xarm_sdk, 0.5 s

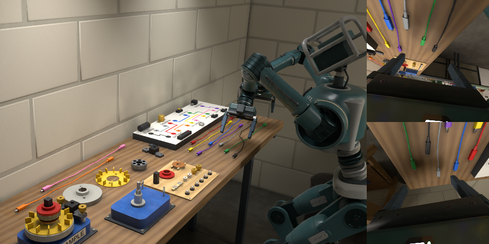R 383 -275 907, 0 -41 -91, 100 1 0, 110. L 383 130 907, 0 65 -76, -100 1 0, 110. Base. Camera -53 1697 1523, 37 -86 -34, -91 -42 6
right.set_servo_cartesian([382.8, -274.9, 906.8, -179.8, 24.3, 90.8])
right.set_gripper_position(850)
left.set_servo_cartesian([382.8, 130.5, 907.5, 179.9, 40.7, -90.4])
left.set_gripper_position(850)
base.move(0.0, 0.0, 0.0)

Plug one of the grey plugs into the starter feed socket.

right.set_servo_cartesian([382.1, -275.0, 907.0, -179.8, 24.3, 90.8])
left.set_servo_cartesian([382.0, 130.5, 907.7, 180.0, 40.7, -90.3])
base.move(65.4, 5.4, -4.7)
